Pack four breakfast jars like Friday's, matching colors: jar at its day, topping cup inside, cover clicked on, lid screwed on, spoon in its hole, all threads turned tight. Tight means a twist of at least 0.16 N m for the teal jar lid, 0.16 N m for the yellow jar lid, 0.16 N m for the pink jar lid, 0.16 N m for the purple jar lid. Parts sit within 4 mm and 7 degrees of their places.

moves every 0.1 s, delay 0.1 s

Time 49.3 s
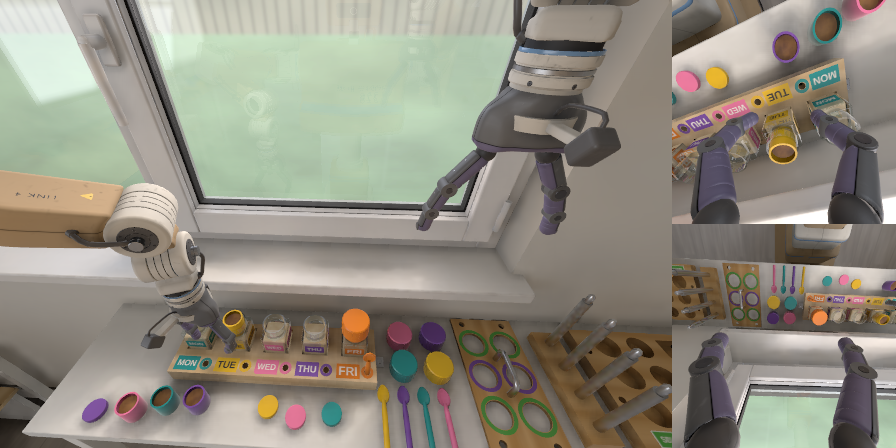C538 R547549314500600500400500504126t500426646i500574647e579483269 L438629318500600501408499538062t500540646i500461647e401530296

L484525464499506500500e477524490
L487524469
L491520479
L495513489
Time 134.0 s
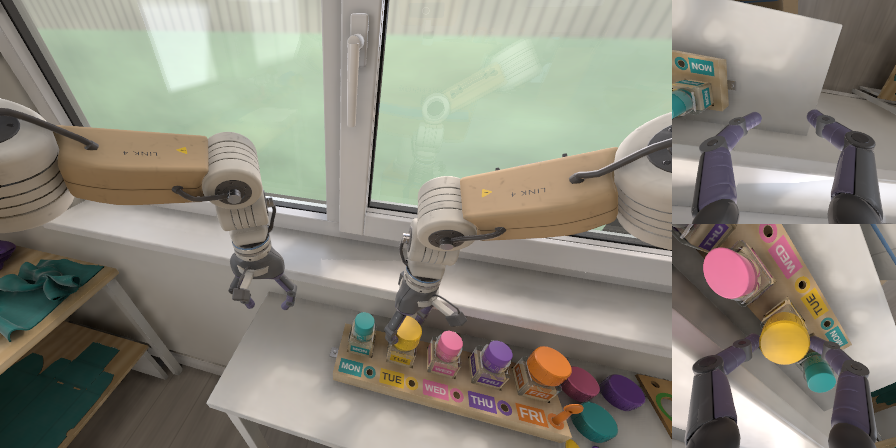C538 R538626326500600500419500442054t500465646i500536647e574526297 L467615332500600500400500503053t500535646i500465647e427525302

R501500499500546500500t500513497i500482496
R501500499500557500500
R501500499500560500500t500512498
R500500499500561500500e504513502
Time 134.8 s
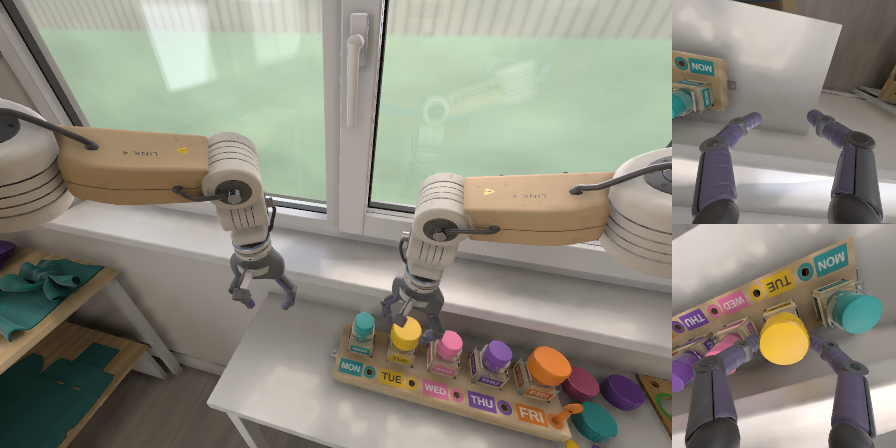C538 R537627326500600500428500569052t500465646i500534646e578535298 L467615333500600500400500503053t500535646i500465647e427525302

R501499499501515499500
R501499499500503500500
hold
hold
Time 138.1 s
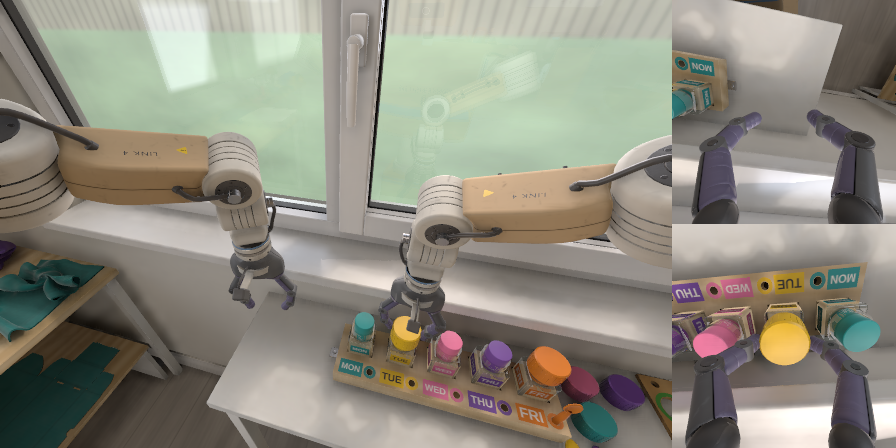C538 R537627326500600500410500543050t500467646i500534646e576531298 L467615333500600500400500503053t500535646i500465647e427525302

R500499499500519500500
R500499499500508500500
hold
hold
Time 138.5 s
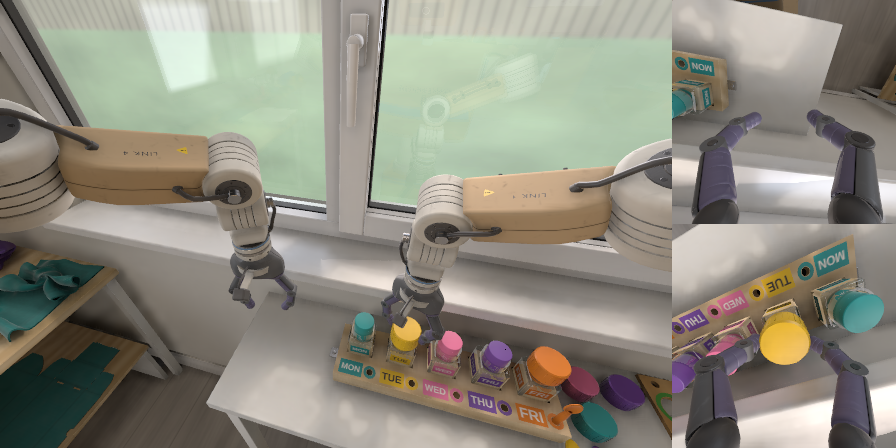C538 R538627326500600500421500562051t500467646i500534646e576532298 L467615332500600500400500503053t500535646i500465647e427525302

Rt500517496i500474493
R500496499t500506499i500491499
R502488498t500499500i500501500
R506478496t500497500i500503500
R520471492t500495500i500504500
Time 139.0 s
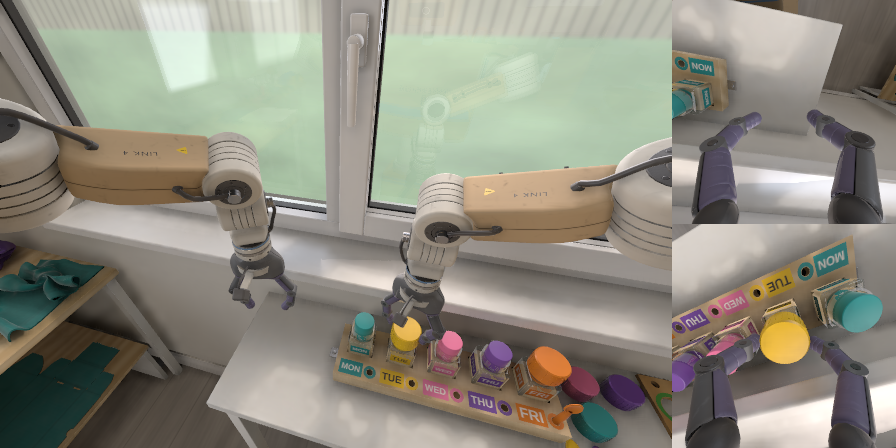C538 R538626326500600500422500562053t500466646i500536647e577531297 L467615332500600500400500503053t500535646i500465647e427525302

R535472486500500500500t500492500i500507500
R547481482500498500500t500494500i500505500
R552490480500497500500
R555496479499496499500e548494480
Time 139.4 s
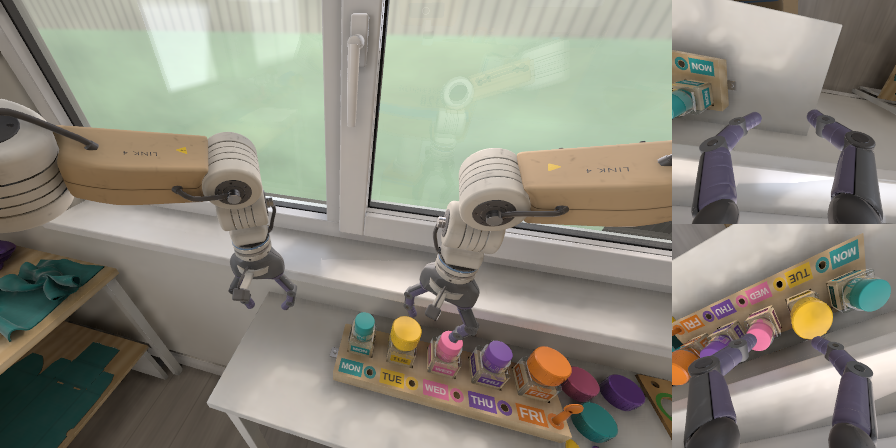C538 R550616322500600501421499562067t500458646i500542647e591524294 L467615332500600500400500503053t500535646i500465647e427525302

R555499479499495499500e545495477
R553500480499495500500e542498475
R553501479499495500500
R554501479500494499500
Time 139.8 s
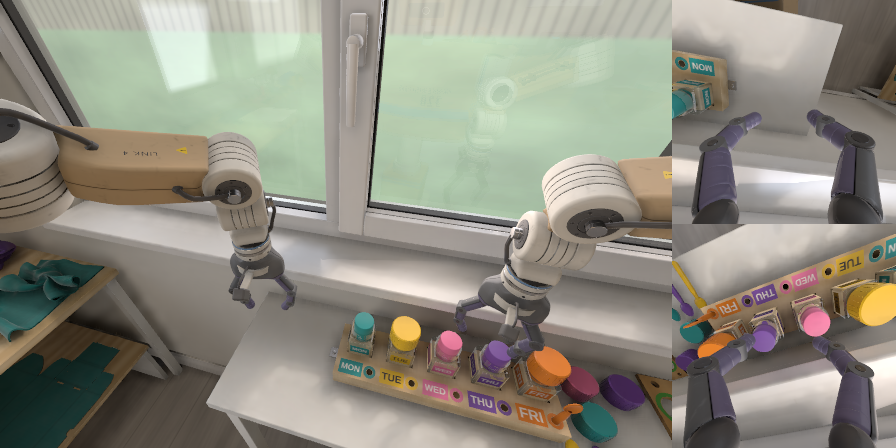C538 R572616314500600500418499557068t500458646i500542647e611523284 L467615332500600500400500503053t500535646i500465647e426526302

R555501479500494499500
R554500479499495499500
R553500480499495500500
R554501480500495499500e526506463
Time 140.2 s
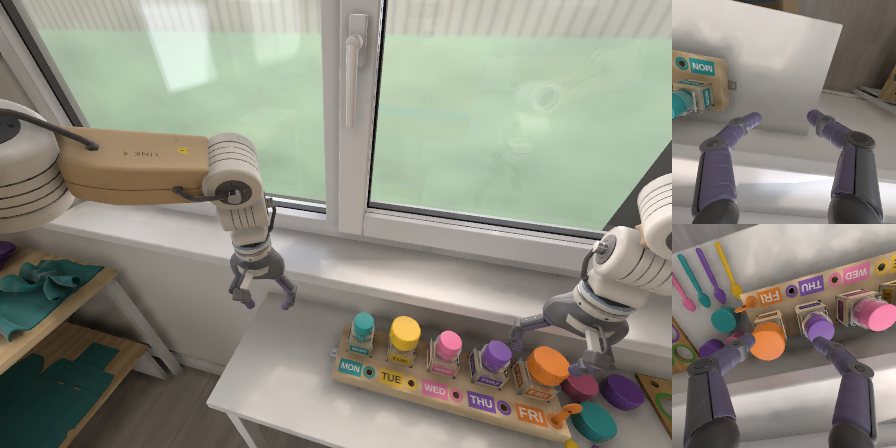C538 R594616307499600500414499550068t500458646i500542647e627525270 L467615333500600500400500503053t500535646i500465647e426526302

R552503480500495499500
R549511480500495499500
R543520483500496499500
R532533488500497499500
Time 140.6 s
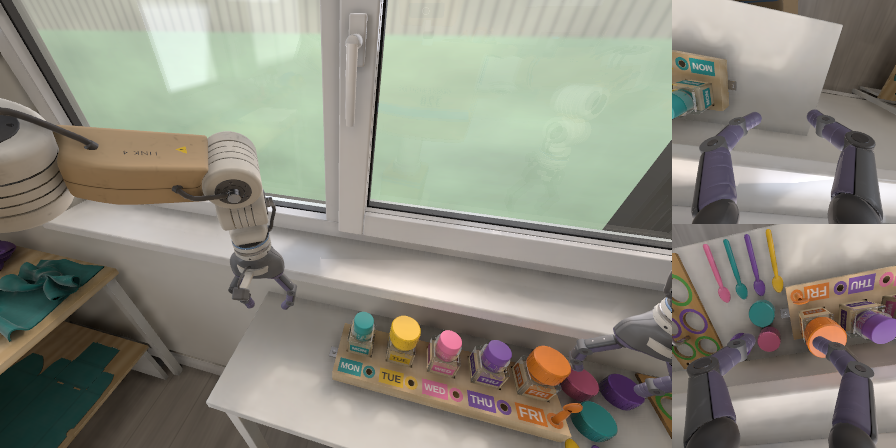C538 R616619299499600500410499544068t500458646i500542647e638529254 L466615333500600500400500503053t500535646i500465647e426525302

R521543492500498499500e504525498
R509546495e501527506
R503545497e497527509
R499534499e496520510
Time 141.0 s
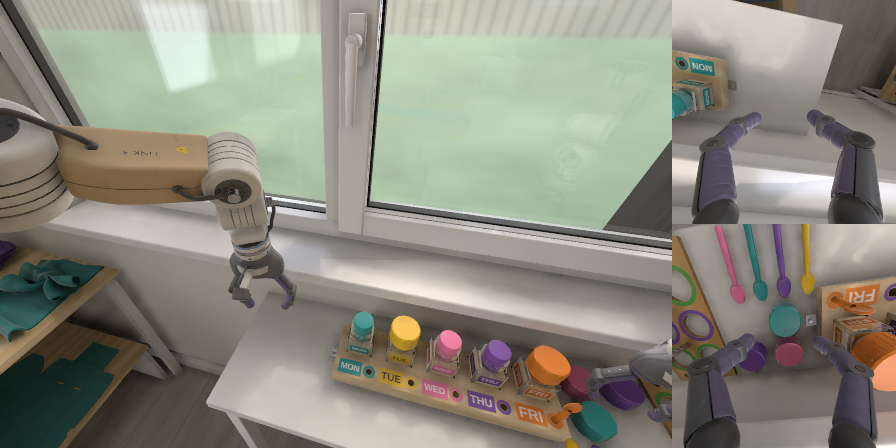C538 R626635295500600499409500541068t500458646i500542647e640539251 L466615333500600500400500503053t500535646i500465647e426526302

R498522499e497513508
R498509499e498505505
Re499502503
hold
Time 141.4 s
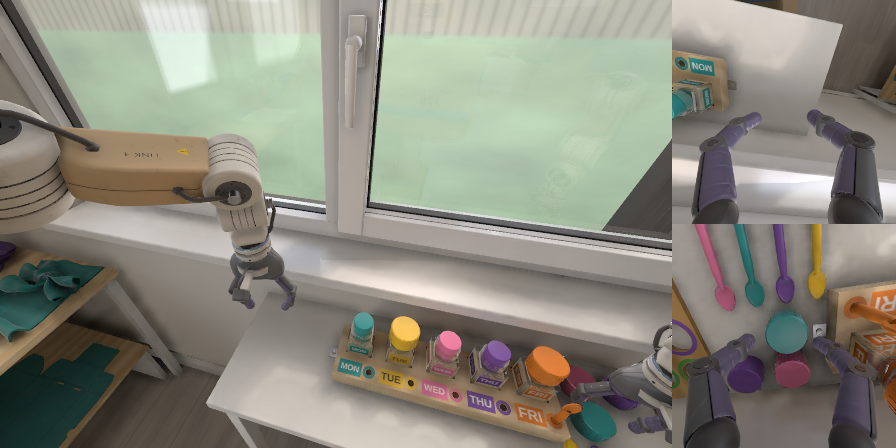C538 R627647295500600500409500541068t500458646i500542647e639544253 L466615333500600500400500503053t500535646i500465647e426526302

hold
hold
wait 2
R498498500
R497497500
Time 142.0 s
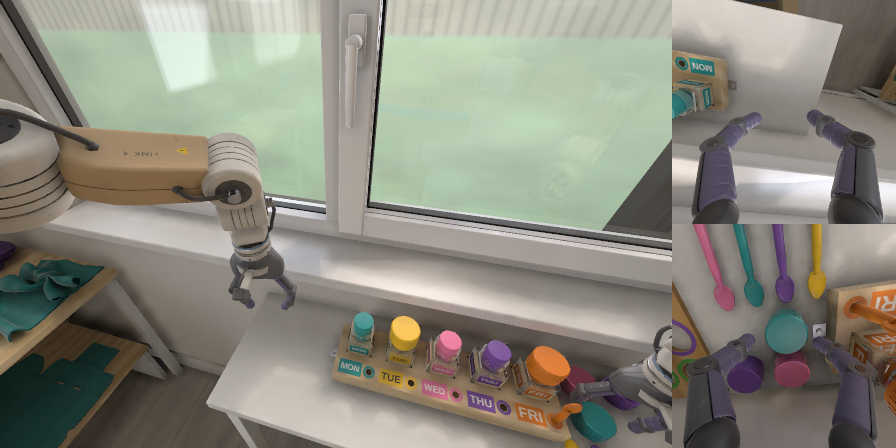C538 R626646295500600500409500541068t500458646i500542647e639544253 L466615333500600500400500503053t500535646i500465647e426526302

hold
hold
hold
R499505500500505500500t500505500i500495500
R498512500500510500500
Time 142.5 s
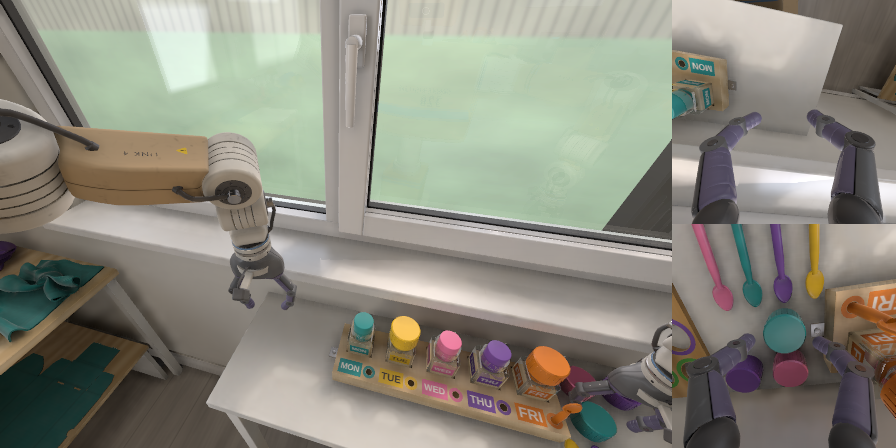C538 R626646296500600500409500541068t500458646i500542647e639544253 L466615333500600500400500503053t500535646i500465647e426526302

R498514500500512500500t500505500i500495500
R498511499500511500500t500505500i500495500
R498505499500507500500t500505500i500495500
R499501499t500505500i500495500
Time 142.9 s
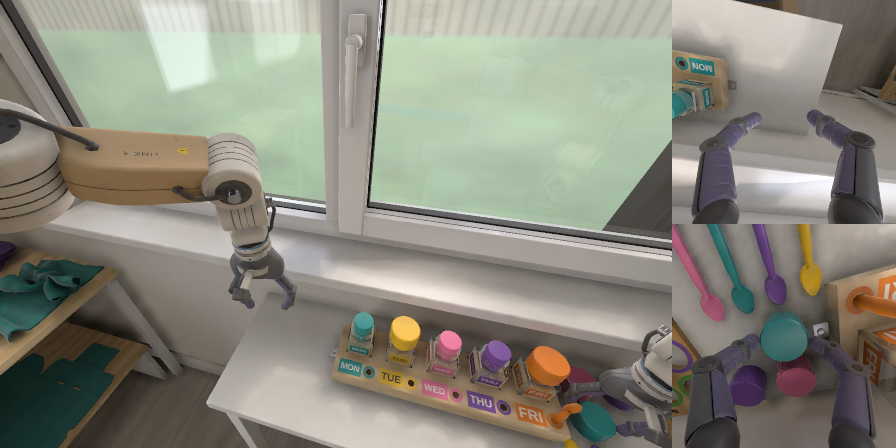C538 R626651296500600500416500554057t500464646i500537647e638547256 L466615333500600500400500503053t500535646i500465647e426526302

Rt500502500
Rt500502499i500494499
Rt500503499i500493499
R499497499i500494499
R499485499t500504500
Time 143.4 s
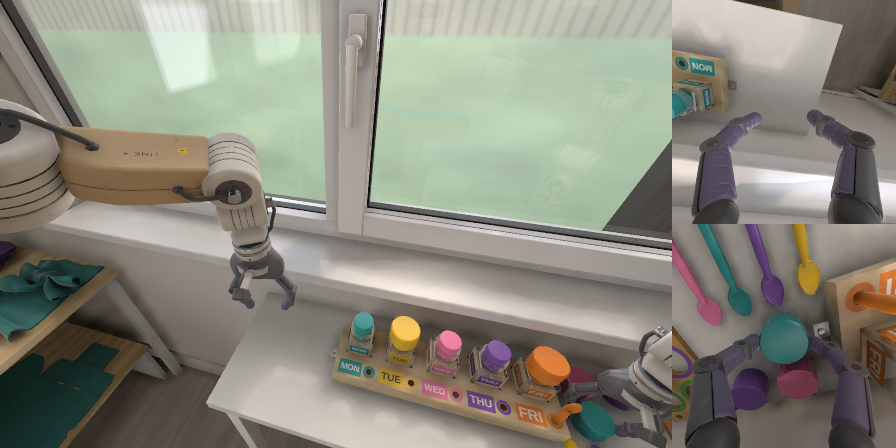C538 R626652296500600500417500556054t500465646i500535647e638547256 L466615333500600500400500503053t500535646i500465647e426526302

R499470499
R499455499
R498446499
R493442501500498500500
